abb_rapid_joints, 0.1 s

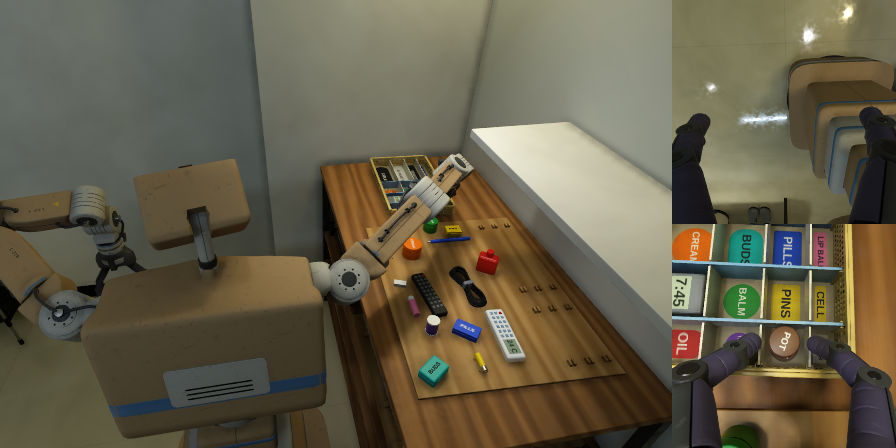R joints -44 128 2 40 -10 50 -147, 539 -700 60, 57 -4 -82, -6 -100 0, 39, tips 0 -28 146, 0 28 147. L joints 132 46 -99 136 -84 28 -90, 306 270 25, 0 0 -100, 0 -100 0, 126, tips 0 75 146, 0 -74 147. Torso joints 276. Base. Camera -613 -130 882, 78 -15 -60, -18 -98 1
T_ROB_R: MoveAbsJ [-44.4,127.7,2.1,40.5,-9.7,49.5,-146.9], vmax, fine, tool0;
T_ROB_R: g_MoveTo 39.2;
T_ROB_R: Set_thumb [0.0,-27.9,145.8];
T_ROB_R: Set_index [0.0,27.9,146.5];
T_ROB_L: MoveAbsJ [131.8,45.5,-99.1,135.7,-83.6,27.8,-90.0], vmax, fine, tool0;
T_ROB_L: g_MoveTo 126.1;
T_ROB_L: Set_thumb [0.0,74.6,146.0];
T_ROB_L: Set_index [0.0,-74.0,146.6];
Set_torso [275.8];
Set_base [0.0,0.0,0.0];

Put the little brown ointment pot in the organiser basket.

T_ROB_R: MoveAbsJ [-43.1,128.5,1.2,39.6,-10.2,51.2,-146.6], vmax, fine, tool0;
T_ROB_R: g_MoveTo 89.0;
T_ROB_R: Set_thumb [0.0,-59.2,145.9];
T_ROB_R: Set_index [0.0,57.5,146.5];
